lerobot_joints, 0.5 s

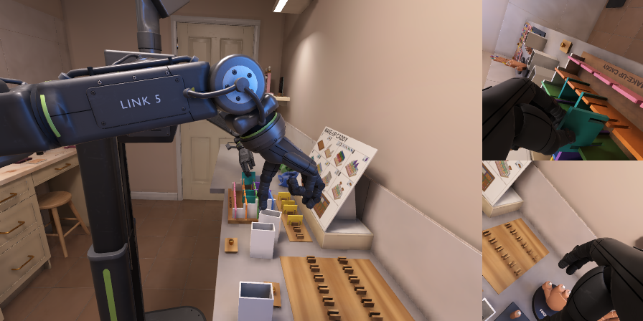R joints 106 127 -97 131 84 -64 5, 301 -469 322, 0 0 -100, 100 0 0, 65, tips 13 1 105, 20 78 106, 5 78 105, -8 34 56, -18 33 50. L joints 51 62 -81 112 95 -40 -81, 410 152 128, 34 -13 -93, 31 95 -1, 0, tips 11 -33 104, 17 -45 105, 5 -44 105, -8 -36 47, -18 -35 43. Torso joints 933. Base. Camera 146 -783 497, 23 93 -30, 97 -22 4
{"right_j1.pos": 106.4, "right_j2.pos": 127.0, "right_j3.pos": -97.0, "right_j4.pos": 130.7, "right_j5.pos": 84.0, "right_j6.pos": -64.0, "right_j7.pos": 4.5, "right_grip.pos": 81, "right_thumb_x.pos": 12.9, "right_thumb_y.pos": 0.7, "right_thumb_z.pos": 104.6, "right_index_x.pos": 19.9, "right_index_y.pos": 78.4, "right_index_z.pos": 105.7, "right_middle_x.pos": 5.5, "right_middle_y.pos": 78.4, "right_middle_z.pos": 105.2, "right_ring_x.pos": -8.4, "right_ring_y.pos": 33.7, "right_ring_z.pos": 55.6, "right_little_x.pos": -18.2, "right_little_y.pos": 32.6, "right_little_z.pos": 50.1, "left_j1.pos": 50.9, "left_j2.pos": 61.9, "left_j3.pos": -80.8, "left_j4.pos": 112.3, "left_j5.pos": 95.0, "left_j6.pos": -39.7, "left_j7.pos": -81.1, "left_grip.pos": 0, "left_thumb_x.pos": 11.5, "left_thumb_y.pos": -32.9, "left_thumb_z.pos": 104.1, "left_index_x.pos": 16.7, "left_index_y.pos": -44.9, "left_index_z.pos": 105.1, "left_middle_x.pos": 5.0, "left_middle_y.pos": -43.6, "left_middle_z.pos": 104.8, "left_ring_x.pos": -8.4, "left_ring_y.pos": -36.0, "left_ring_z.pos": 46.7, "left_little_x.pos": -18.4, "left_little_y.pos": -35.1, "left_little_z.pos": 43.0, "t1.pos": 933.4, "forward.pos": 0.0, "left.pos": 0.0, "turn_left.pos": 0.0}

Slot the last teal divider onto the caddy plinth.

{"right_j1.pos": 106.4, "right_j2.pos": 126.9, "right_j3.pos": -96.9, "right_j4.pos": 130.7, "right_j5.pos": 84.0, "right_j6.pos": -64.1, "right_j7.pos": 4.6, "right_grip.pos": 81, "right_thumb_x.pos": 12.8, "right_thumb_y.pos": 0.8, "right_thumb_z.pos": 104.5, "right_index_x.pos": 20.0, "right_index_y.pos": 78.4, "right_index_z.pos": 105.7, "right_middle_x.pos": 5.5, "right_middle_y.pos": 78.3, "right_middle_z.pos": 105.3, "right_ring_x.pos": -8.6, "right_ring_y.pos": 34.2, "right_ring_z.pos": 54.8, "right_little_x.pos": -17.6, "right_little_y.pos": 32.5, "right_little_z.pos": 49.9, "left_j1.pos": 49.3, "left_j2.pos": 60.7, "left_j3.pos": -81.2, "left_j4.pos": 110.1, "left_j5.pos": 95.0, "left_j6.pos": -38.6, "left_j7.pos": -83.1, "left_grip.pos": 1, "left_thumb_x.pos": 12.4, "left_thumb_y.pos": -63.9, "left_thumb_z.pos": 87.1, "left_index_x.pos": 16.5, "left_index_y.pos": -29.5, "left_index_z.pos": 98.1, "left_middle_x.pos": 3.6, "left_middle_y.pos": -27.6, "left_middle_z.pos": 94.0, "left_ring_x.pos": -8.5, "left_ring_y.pos": -35.8, "left_ring_z.pos": 46.8, "left_little_x.pos": -18.0, "left_little_y.pos": -35.1, "left_little_z.pos": 43.0, "t1.pos": 933.1, "forward.pos": -0.1, "left.pos": 0.0, "turn_left.pos": 0.0}
